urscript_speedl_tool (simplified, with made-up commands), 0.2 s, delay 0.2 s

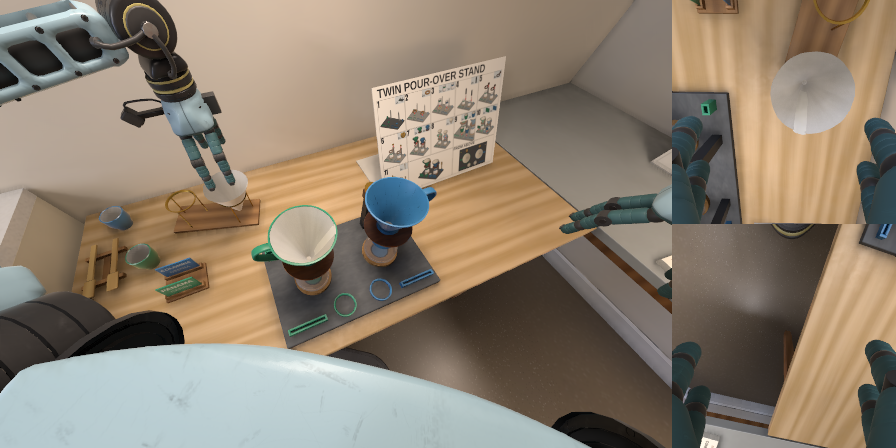R 433 320 158, 0 100 1, -63 -1 77, 112, tips 19 -66 131, 19 66 132, -19 66 132, -19 -66 131. L -245 330 366, 1 100 -1, -39 2 92, 112, tips 18 65 132, 19 -66 131, -19 -66 131, -19 66 131. Base. Head 12 57. Camera 1341, 0 84 54, 100 0 0

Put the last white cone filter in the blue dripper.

right: speedl(in_tool([0.001, 0.002, -0.001, 0.00, 0.00, 0.00]), a=5)
right: rq_move(1)
right: set_thumb([0.000, 0.000, 0.000])
right: set_index([0.000, 0.000, 0.000])
right: set_middle([0.000, 0.000, 0.000])
right: set_ring([0.000, 0.000, 0.000])
left: speedl(in_tool([0.010, 0.022, 0.066, 0.00, 0.00, 0.00]), a=5)
left: rq_move(0)
left: set_thumb([0.000, 0.000, 0.000])
left: set_index([0.000, 0.000, 0.000])
left: set_middle([0.000, 0.000, 0.000])
left: set_ring([0.000, 0.000, 0.000])
set_base([0.000, 0.000, 0.00])
set_head([0.00, 0.00])
